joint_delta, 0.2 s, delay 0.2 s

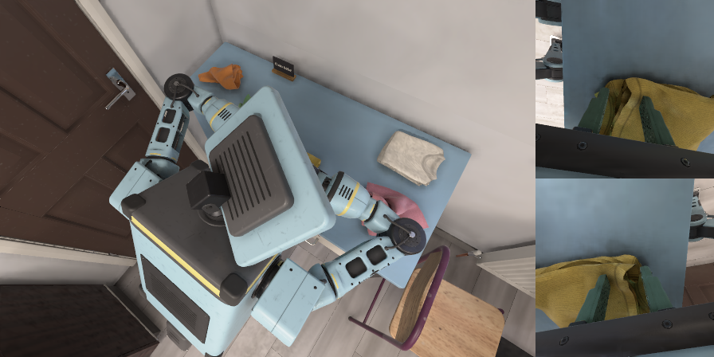R joints 112 33 -80 131 80 -85 8, 377 -51 854, 7 25 -97, -100 2 -7, 41. L joints 132 29 -98 129 90 -78 9, 377 64 858, 7 -9 -99, 100 0 7, 41. Torso joints 324. Base. Camera 106 -243 1746, 26 30 -92, 58 -81 -10

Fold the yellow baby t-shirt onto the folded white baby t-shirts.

R485503488500478509494500 L484499487501475508504500 B500500500
